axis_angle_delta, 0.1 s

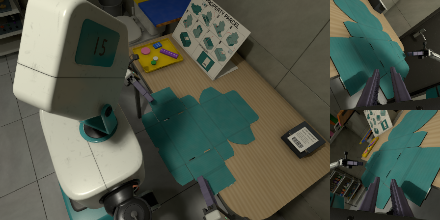R 333 -231 57, 27 91 -32, 40 -40 -82, 26. L 333 206 57, 27 -91 -32, -39 -41 82, 26. Base. Camera 73 -311 891, 30 44 -85, 87 -49 5

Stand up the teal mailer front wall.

right position: -0.9 0.2 -0.3; rotation: 0.75 0.50 -0.44 9.0
left position: -0.9 -0.2 -0.4; rotation: -0.75 0.50 0.44 9.0
base: 0.0 0.0 0.0
